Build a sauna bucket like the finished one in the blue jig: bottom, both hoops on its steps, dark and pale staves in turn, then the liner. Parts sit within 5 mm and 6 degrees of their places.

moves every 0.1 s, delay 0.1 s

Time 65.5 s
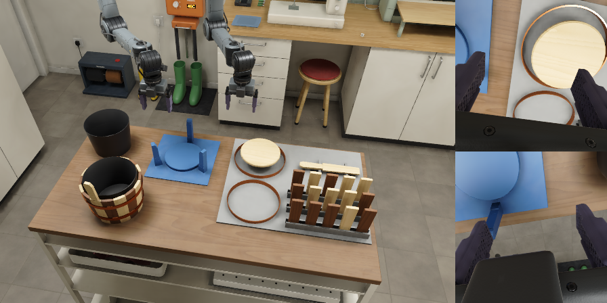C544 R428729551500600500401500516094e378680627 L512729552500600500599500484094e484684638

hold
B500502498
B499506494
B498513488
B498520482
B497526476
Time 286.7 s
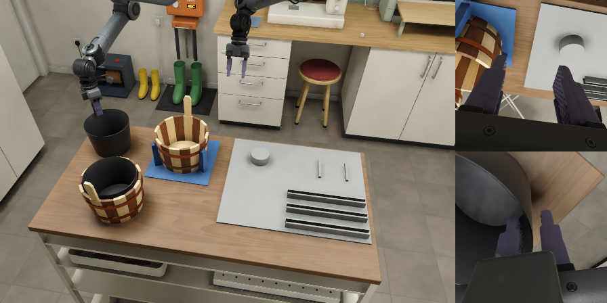C544 R356755577506600492442510581015e386672661 L507717592492590457598500481052e563618585

hold
R500499501
R500490500
R500478500
R500463499
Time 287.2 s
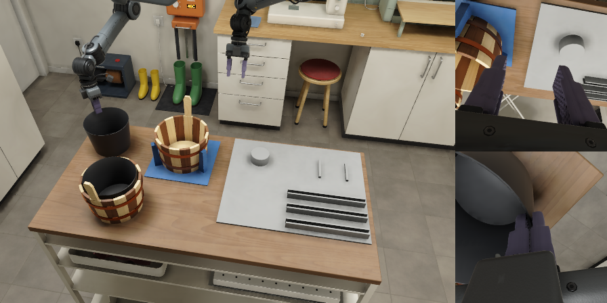C544 R356752578506600493442509581005e386672662 L507717592492590457598500481052e563618585

R502451498499500500500
R506446496
R510446493
R517450489
R525456484e475509496
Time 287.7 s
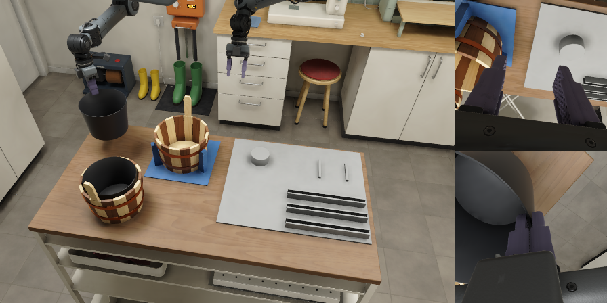C544 R360725575505600492442509581005e384670666 L507717592492590457598500481052e563618585

R534466479e473513486
R542476474
R546487472
R548496471
R550499473
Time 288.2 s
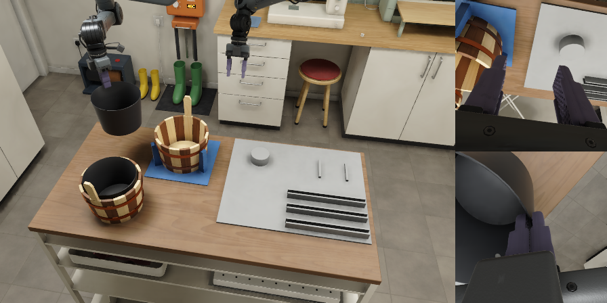C544 R381711564505600493442509581005e368678657 L507717592492590457598500481052e563618585

R552500476
R554500482
R555500487
R556500493
R557500499
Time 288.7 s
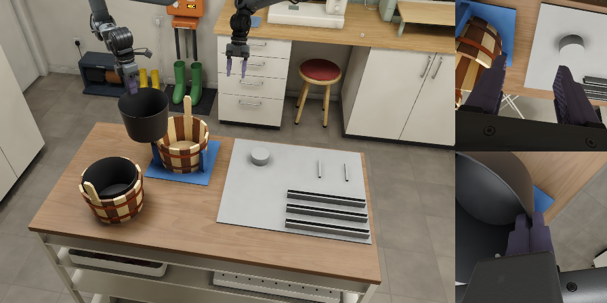C544 R409711554505600492442509581005e365684636 L507717592492590457598499481052e563618585

R557500504
R554500506
R544500504
R531500503
R516500501
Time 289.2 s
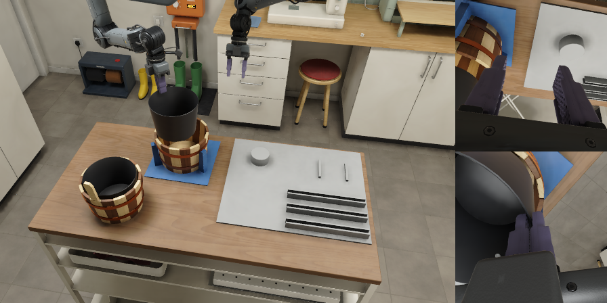C544 R436711557505600492442509581005e371684622 L507717592492590457598499481052e563618585

hold
hold
R500499500
hold
hold
R501505499499500499500
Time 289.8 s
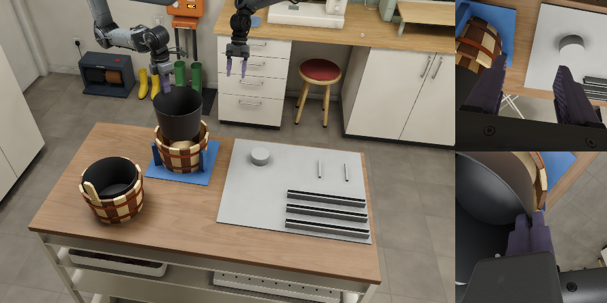C544 R438711557506600492442509581005e372684620 L507717592492590457598500481052e563618585

R502512498
R502521498499500499500
R501529499499500499500
R500534500
R500536500
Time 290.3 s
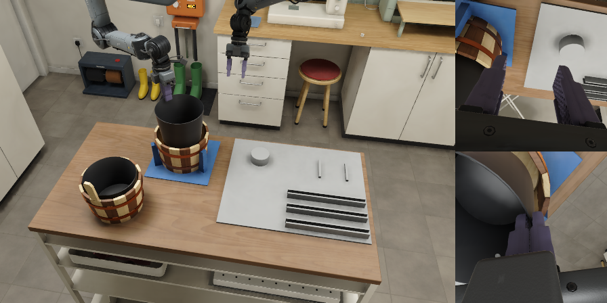C544 R439722557507599491442511581005e369684620 L507717592492590457598500481052e563618585

R500537500
R500536500
R500531499
R500526500
R500519500
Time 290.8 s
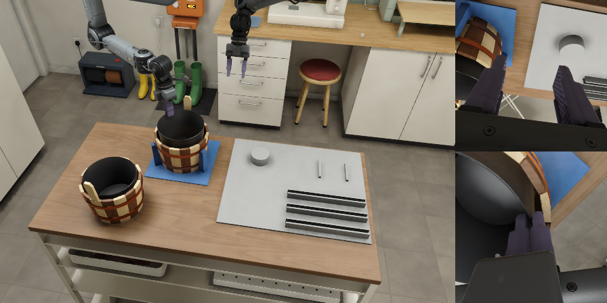C544 R439742557507599491442511581005e365684619 L507717592492590457598500481052e563618585

R499512500
R500505499
R500501500
hold
hold
R500500500500500500517
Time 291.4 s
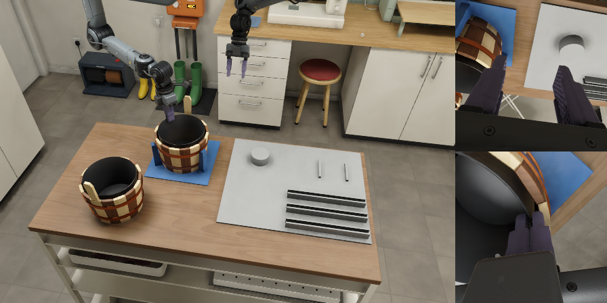C544 R439747557507599491442511581005e365684618 L507717592492590457598500481052e563618585

hold
hold
hold
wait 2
R500496500
R499489501
